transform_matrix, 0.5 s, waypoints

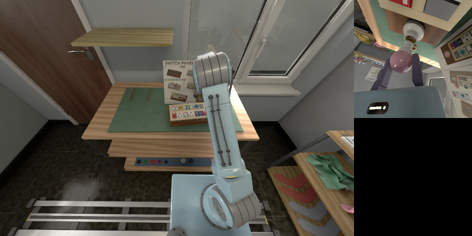R 594 -31 137, -14 -42 -90, 82 46 -34, 42. Base. Camera 17 186 636, 64 1 -77, 2 -100 0
matrix: -0.555 0.820 -0.141 0.594 0.783 0.457 -0.421 -0.031 -0.280 -0.344 -0.896 0.137; gripper: 0.042
base: 0.000 0.000 0.000

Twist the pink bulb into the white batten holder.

matrix: -0.555 0.820 -0.142 0.594 0.784 0.457 -0.421 -0.031 -0.280 -0.345 -0.896 0.112; gripper: 0.034
